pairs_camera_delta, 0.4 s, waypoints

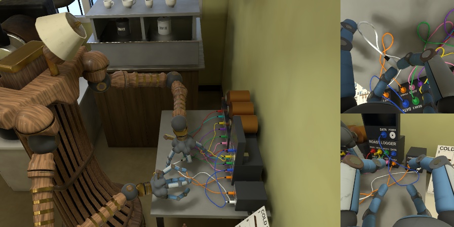R 75 339 1407, 95 -13 28, 16 98 -8, 76, tips 0 -48 179, 48 0 179, 0 48 179, -48 0 179. L 95 256 1576, 18 74 65, -31 -59 75, 6, tips 0 12 162, 116 0 177, 0 -13 162, -116 0 177. Base. Camera 1328, -5 -77 -64

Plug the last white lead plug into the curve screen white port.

R: position x=-30 y=-24 z=+91 rotation rx=+0.2 ry=-11.7 rz=-12.5 grip=-1 thumb thumb_x=+0 thumb_y=+0 thumb_z=+0 index index_x=+0 index_y=+0 index_z=+0 middle middle_x=+0 middle_y=+0 middle_z=+0 ring ring_x=+0 ring_y=+0 ring_z=+0 | L: position x=+35 y=-74 z=+46 rotation rx=+1.4 ry=-17.8 rz=-19.1 grip=-6 thumb thumb_x=+0 thumb_y=-23 thumb_z=-23 index index_x=+0 index_y=+0 index_z=+0 middle middle_x=+0 middle_y=+35 middle_z=-37 ring ring_x=+0 ring_y=+0 ring_z=+0 | base forward=+0 left=+0 turn_left=+0.0
